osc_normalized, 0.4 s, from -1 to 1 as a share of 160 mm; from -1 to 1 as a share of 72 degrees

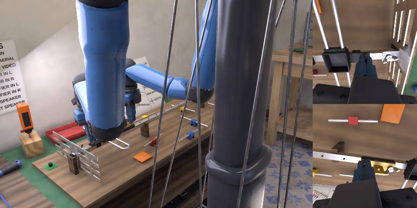R 462 -147 133, 0 0 -100, -33 94 0, 3. L 472 51 120, 0 0 -100, 24 97 0, 4. Base. Camera -420 582 666, 65 -65 -38, -72 -69 -4

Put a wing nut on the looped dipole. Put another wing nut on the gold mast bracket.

[0.001, 0.000, 0.006, 0.001, -0.001, -0.004, 0.61, 0.001, -0.006, 0.000, -0.002, 0.000, 0.002, 0.60, 0.000, 0.000, 0.000]
